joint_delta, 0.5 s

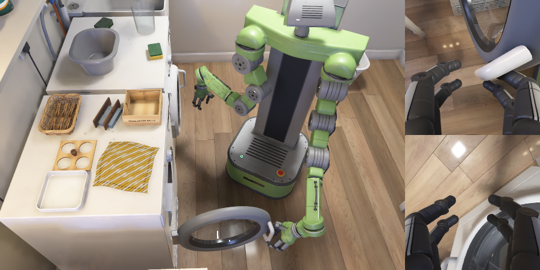R joints 104 -32 44 91 136 126 41, 9 -481 421, -1 -3 -100, 99 -17 0, 50, tips 18 -33 146, 18 33 147, -18 33 147, -18 -33 146. L joints 15 25 27 41 66 -111 38, 629 217 466, 15 -48 -86, -96 -29 0, 40, tips 19 31 146, 18 -26 147, -18 -26 147, -18 27 147. Torso joints 354. Base. Camera 1237 179 1914, -54 -29 -79, -47 88 0

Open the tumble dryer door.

R500500501500499501499501t500500500i500500500m500500500r500499501 L549506529519540385519499t500497500i500498500m500498500r500502500 B500500500
